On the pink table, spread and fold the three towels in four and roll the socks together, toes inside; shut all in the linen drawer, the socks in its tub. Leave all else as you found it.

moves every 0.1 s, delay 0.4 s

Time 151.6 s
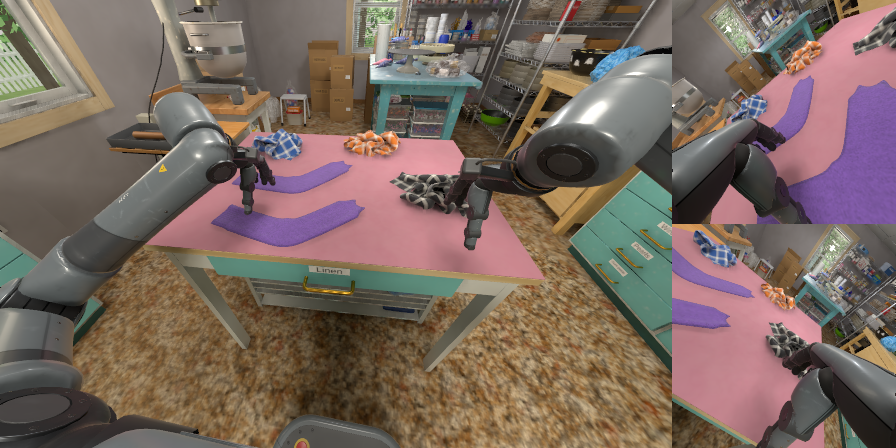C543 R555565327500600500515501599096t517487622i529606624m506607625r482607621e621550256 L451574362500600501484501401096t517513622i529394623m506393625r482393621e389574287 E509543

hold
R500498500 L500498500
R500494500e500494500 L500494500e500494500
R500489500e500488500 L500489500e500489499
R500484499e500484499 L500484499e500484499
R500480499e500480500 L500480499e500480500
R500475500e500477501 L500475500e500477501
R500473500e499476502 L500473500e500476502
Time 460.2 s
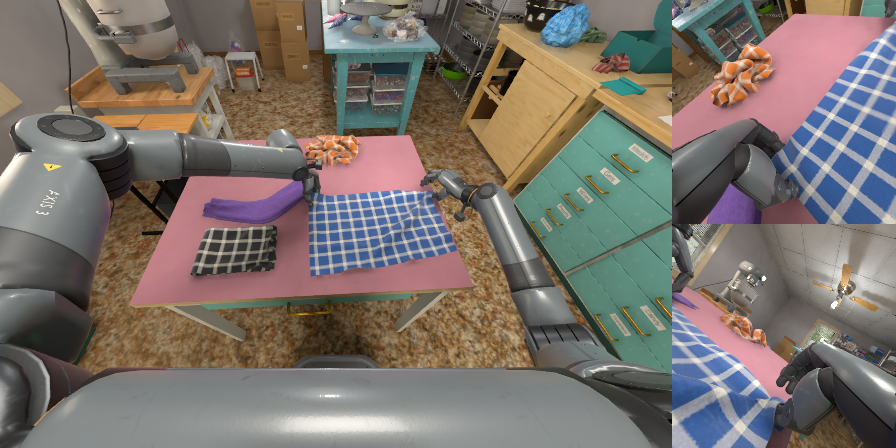C554 R576634389468581548467443575024t517527623i525567624m506567625r486568621e593604261 L478635377506593463476465409024t517473624i525433624m506433625r486433621e416543311 E500554

R525505493498501499500t495480501 L492489509501499501500i500498500
R528503492495502498500 L493484506504498501500
R527499492492504496500t494481500 L494482503506498502500
R522492493490506495500t497494499 L495481501508497503500
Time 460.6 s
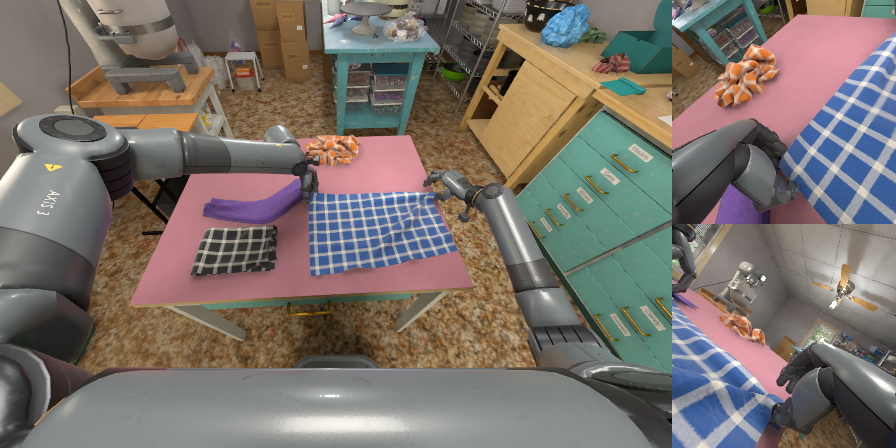C554 R581634388467581548467443575028t519526624i526570624m506570625r485570621e595603260 L476633380506593463476465409028t517475624i526430624m506431625r485431621e416543311 E500554

R514484493489506494500t501511499 L496482498510496502500
R505482491488506494500t503515499 L497484496510496502500e489486493
R499482490488507494500 L499487491509496502500e490487493
R496483489489508493500 L502489486508497502500
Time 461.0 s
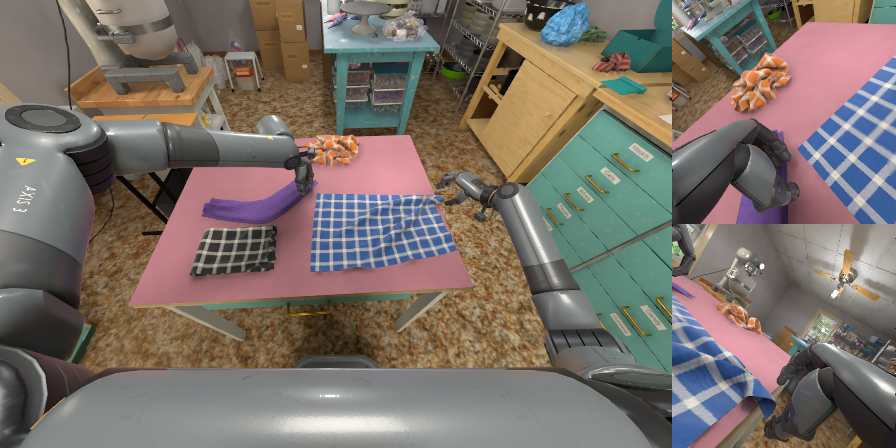C555 R591633384474588540469453583046t514508624i526570624m506570625r485570621e599599258 L472626382504596471480473406030t517476624i526430624m506430625r485430621e411538308 E500554

R493483487489508493500 L504491480508497502500
R491482485489508494500 L506492476508497502500
R489482486491507495500 L506494476506498501500
R488485488493506496500 L506497478505498501500
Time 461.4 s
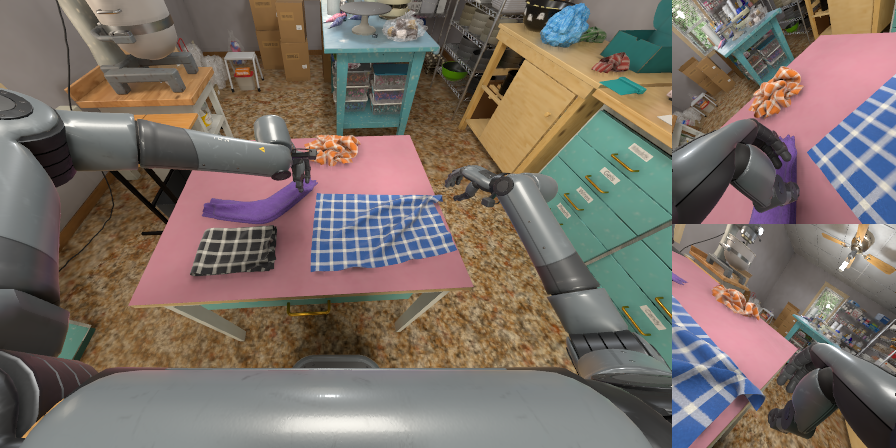C555 R592626379486596526474471592031t517522623i526570624m506570625r485570621e604596256 L472619379502599486487486402030t517476624i526430624m506430625r485430621e405532305 E500554

R489490492494505497500 L505499483
R492494495496503497500 L505500488502499501500
R495496497498501498500 L503500494
hold
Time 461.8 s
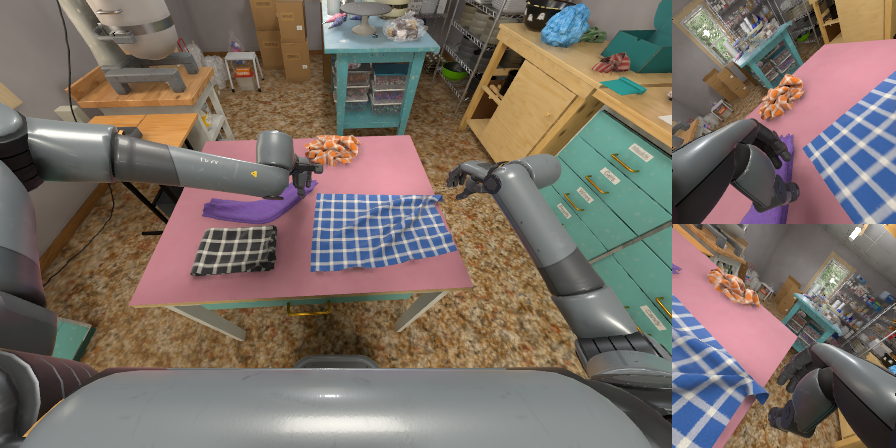C554 R588618373496599513483486598031t517523623i526570624m506570625r485570621e605594256 L474616369501600497491497400030t517476624i526430624m506430625r485430621e400532302 E500554

hold
R499500499499500500500
R498500494498501500500
R496500488496501500500
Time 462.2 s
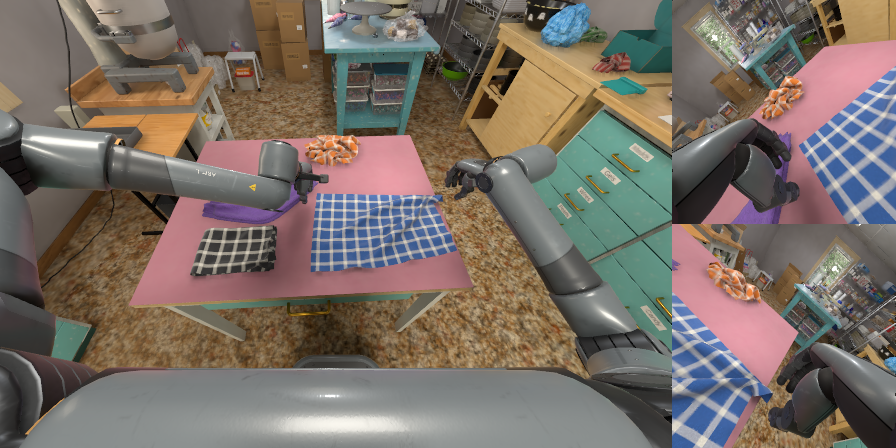C554 R586617371499600509486491599031t517523623i526570624m506570625r485570621e605594257 L476616366500600499492499400030t517476624i526430624m506430625r485430621e400533301 E500554

R493500480494501500500
R491502473493502499500
R490504469492502499500
R490505466492502499500
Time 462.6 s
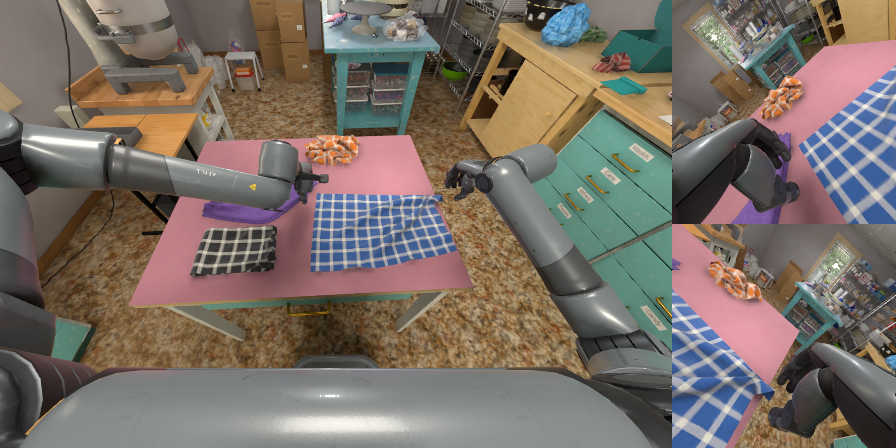C555 R585617368499600506487494599031t517523623i526570624m506570625r485570621e606594256 L476616366500600499492499400030t517476624i526430624m506430625r485430621e400533301 E500554

R490507465493502499500
R490510465495501500500
R491514465497501500500
R493517467
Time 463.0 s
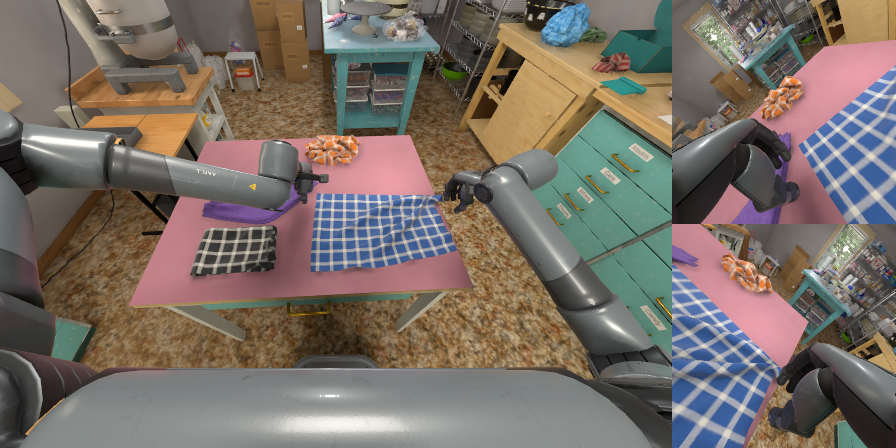C554 R581618354501600495490505599031t517523623i526570624m506570625r485570621e607594249 L476616366500600499492499400030t517476624i526430624m506430625r485430621e400533301 E500554

R494520473
R495520479
R496517485
R498512491
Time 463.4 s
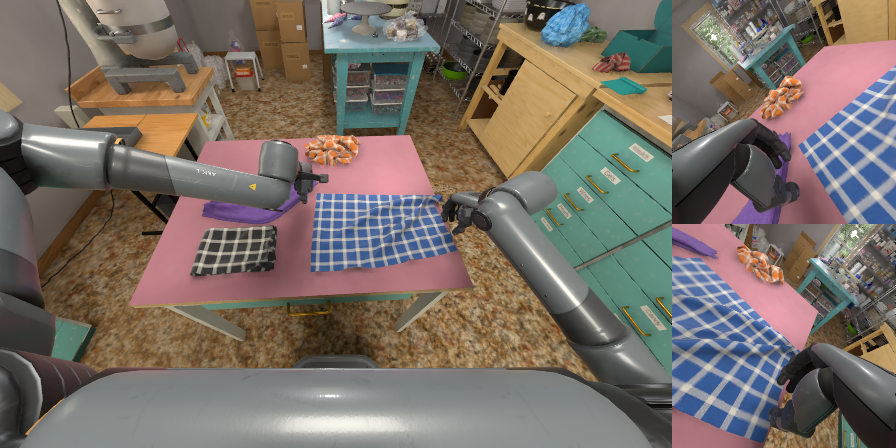C554 R577624339501600490492510599031t517523623i526570624m506570625r485570621e607595236 L476616366500600499492499400030t517476624i526430624m506430625r485430621e400533301 E500554

R499506496
hold
hold
R500501500
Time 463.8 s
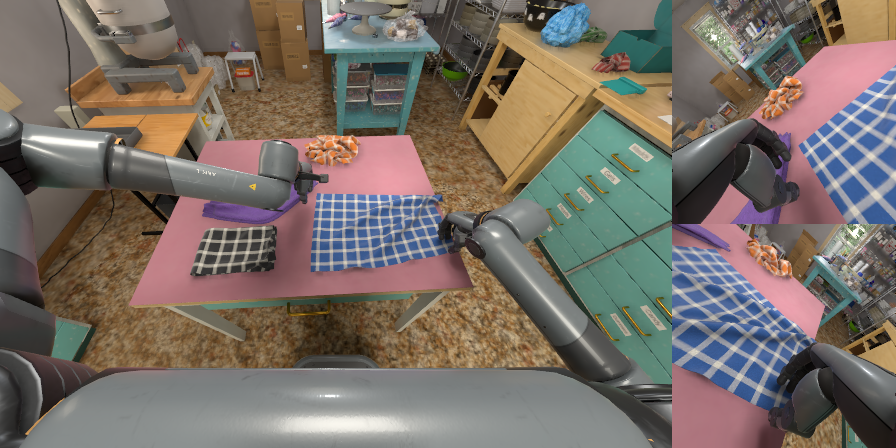C554 R575631332501599490492510599031t517523623i526570624m506570625r485570621e605596228 L476616366500600499492499400030t517476624i526430624m506430625r485430621e400533301 E500554

R500505499
R500509498
R501511498
R500510498
R500507498
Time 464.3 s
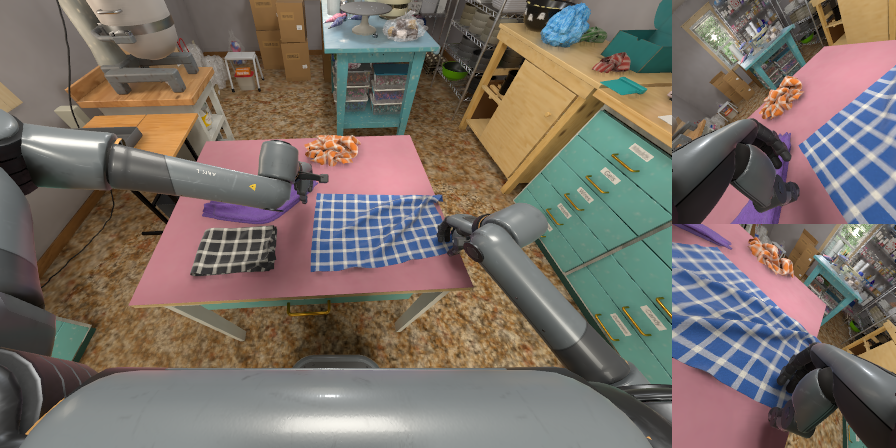C554 R575633331501599490492510599031t517523623i526570624m506570625r485570621e605596228 L476616366500600499492499400030t517476624i526430624m506430625r485430621e400533301 E500554

R500504499
R500504499
R500503499
Ri500500501
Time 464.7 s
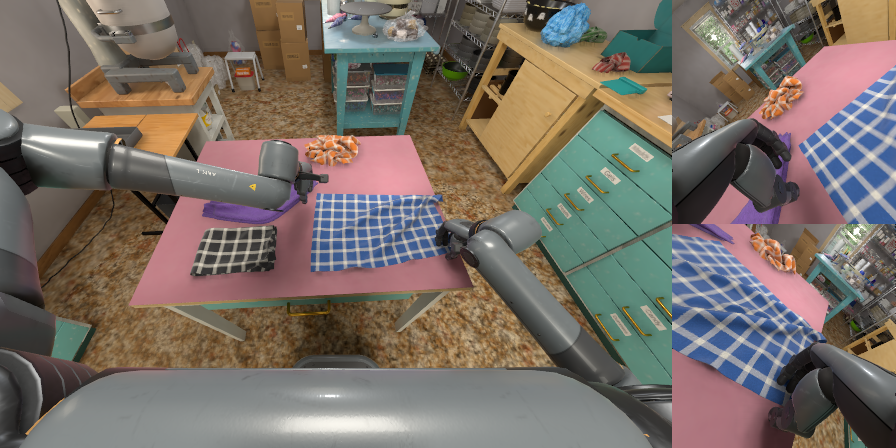C554 R575637331501600490492510599031t517523623i526570624m506570625r485570621e604597226 L476616366500600499492499400030t517476624i526430624m506430625r485430621e400533301 E500554

R500502499
hold
L500500500
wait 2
R500503498498499500500
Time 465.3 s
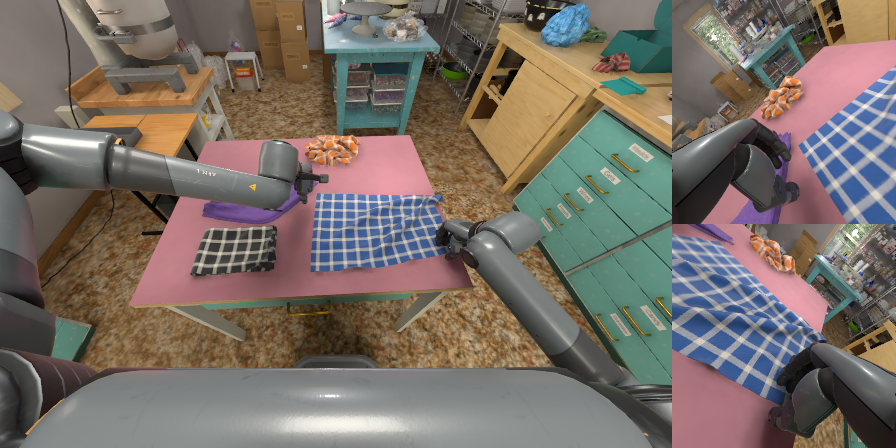C554 R575637331501600491492509599030t517523623i526570625m506570625r485570621e604597226 L476616366500600499492499400030t517476624i526430624m506430625r485430621e400533301 E500554

R501502495
R501502492498499500500
R500502490
R500501488i500498499
R501501487
R501501487
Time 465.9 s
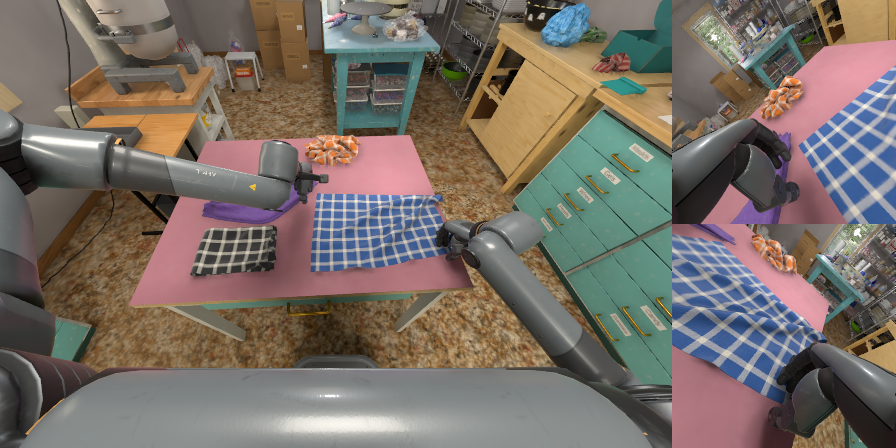C555 R575636329501599490491511599031t517523623i526571625m506570625r485570621e605596225 L476616366500600499492499400030t517476624i526430624m506430625r485430621e400533301 E500554

R501500488
R501500488
R501500488
R500500488
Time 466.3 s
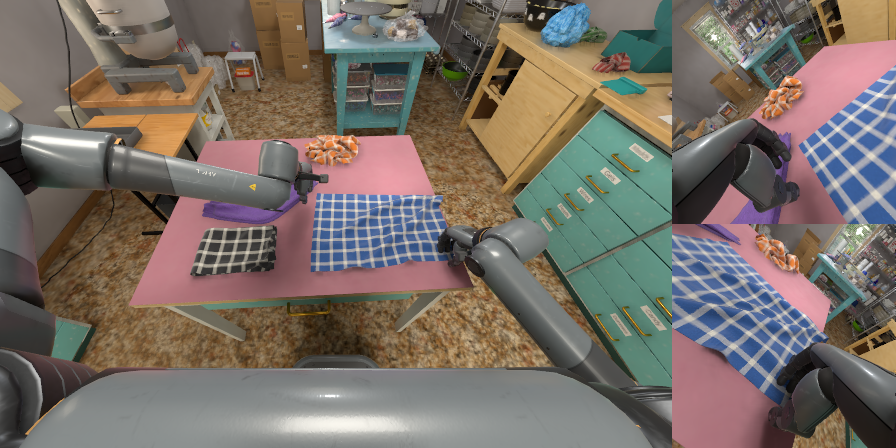C554 R575637324501599489490511599030t517523623i526570624m506570625r485570621e604595220 L476616366500600499492499400030t517476624i526430624m506430625r485430621e400533301 E500554

R500501488
R501501489
R501502490
R501501493
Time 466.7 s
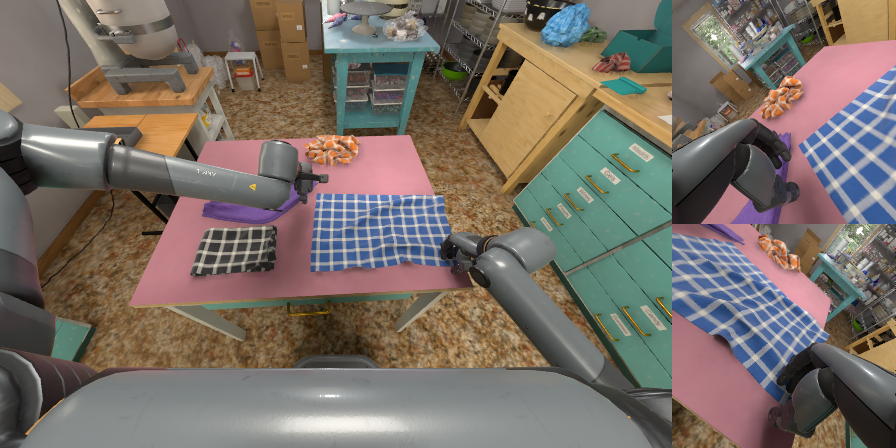C554 R576637319501599489490511599030t517523623i526570624m506570625r485570621e604593214 L476616366500600499492499400030t517476624i526430624m506430625r485430621e400533301 E500554

R500501495
R500501497
hold
hold
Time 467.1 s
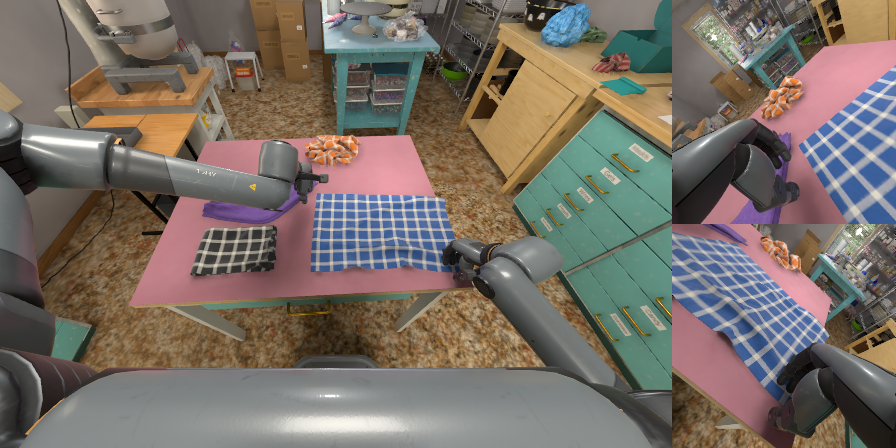C554 R576637315501599489490511599031t517523623i526570624m506570625r485570621e603592210 L476616366500600499492499400030t517476624i526430624m506430625r485430621e400533301 E500554

R500497500m500501500r500501500 L503503494501499500500t500502500i500499500m500499500r500499500e502499501
R500492501t500499501i500500501m500502500 L507506489502498500500i500498500m500498500r500498500
R500486505t500499500r500501500 L512510483502497500500t500503500i500497500m500497500r500497500
R501484511501501500500t500499500i500502500r500502500 L514513480502496500500
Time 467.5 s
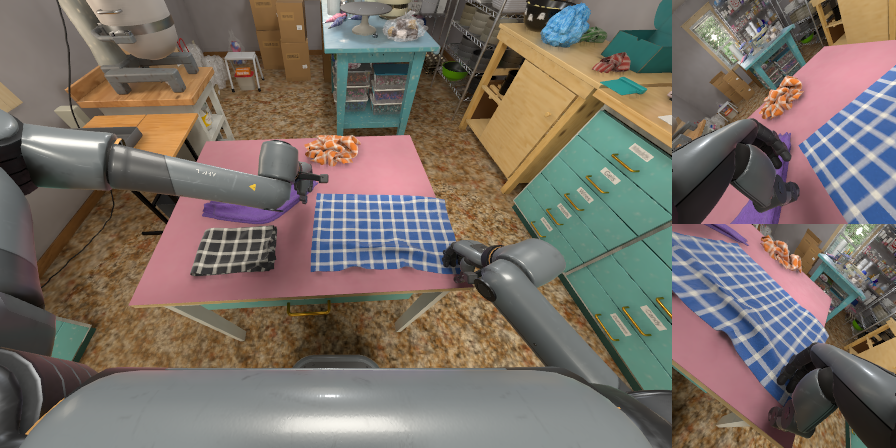C554 R576637314501599489490511599031t517523623i526570624m506570625r485570621e603592209 L476616366500600499492499400030t517476624i526430624m506430625r485430621e400533301 E500554

R502487522504504500500t500499500 L513512484
R505491532507506500500m500501500 L510510489
R506494536507506500500t500499500i500501500 L507509492
R505496537507506500500t500499500i500501500m500501500r500501500 L506508493
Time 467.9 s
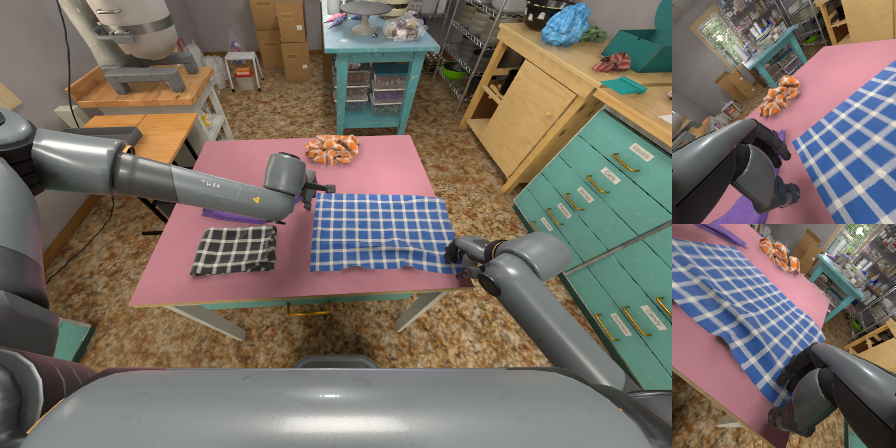C554 R576631317501599489491511599032t517522623i526571625m506572625r485571621e605592212 L480620359500600502496502400035t517479624i526427624m506427625r485427621e402535303 E500554

R505498537506505500500 L505509493
R505500536505503500500 L504511493
R504506531 L504513494
R503511525 L504515494e505508504
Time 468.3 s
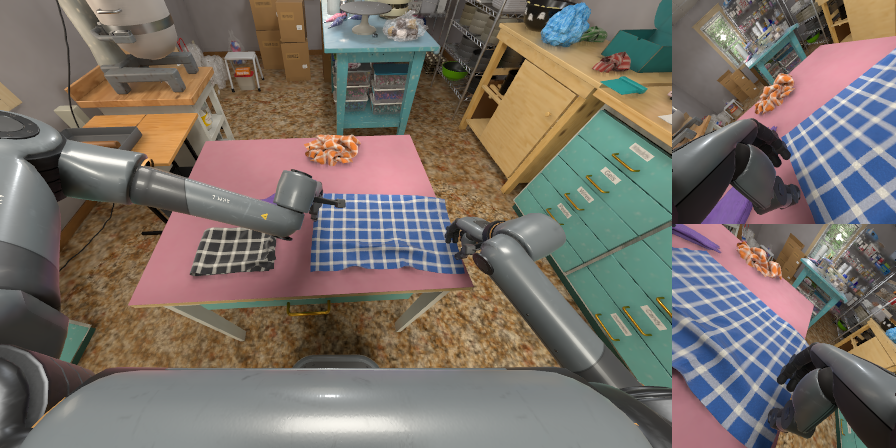C555 R578628332500600499500501600035t517521624i526572625m506572625r485573621e604597223 L484624355500600502497502400036t517479624i526427624m506427625r485427621e404539304 E500554

R502511518 L503512496e505505504
R501509511 L502508497
R501504506 L501504498
hold
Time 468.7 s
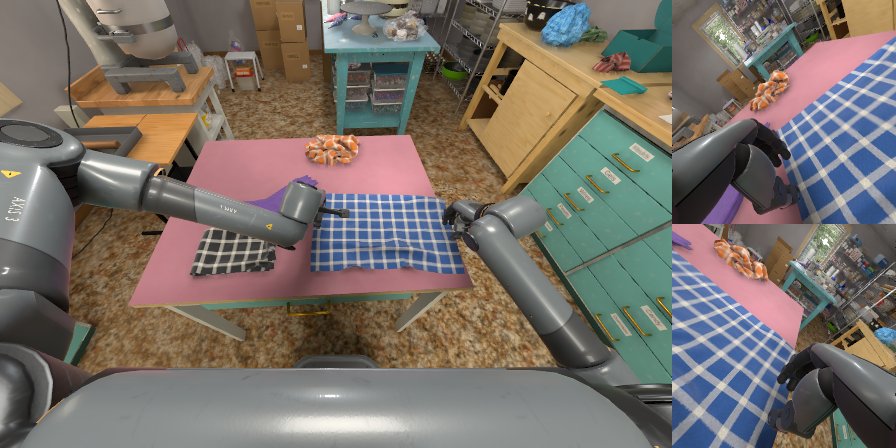C555 R580631346500600503503497600035t517521624i526573625m506573625r485573621e603600234 L486630352500600502497502400036t517479624i526427624m506427625r485427621e406543306 E500554

hold
hold
hold
L499500500
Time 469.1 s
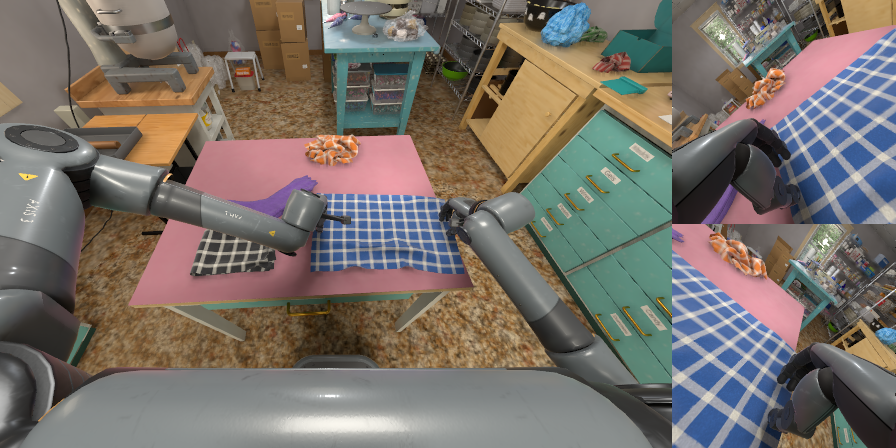C554 R581633350500600503503497600035t517521624i526573625m506573625r485573621e602600237 L486632352500600502497502400036t517479624i526427624m506427625r485427621e406544306 E500554

hold
L499500499
hold
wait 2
R499502500 L500502500
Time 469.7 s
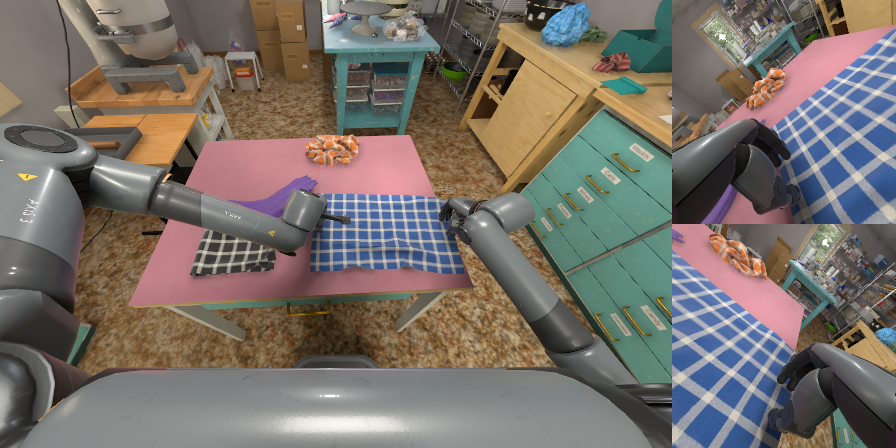C554 R581633350500600503503497600035t517521624i526573625m506573625r485573621e602600237 L486632351500600502497502400036t517479624i526427624m506427625r485427621e406544306 E500554

R499506500 L501506500501500500500
R500508501 L502508500
R500509501 L503509500
R499508501501500500500 L503508500501500500500
R500507501 L502508500
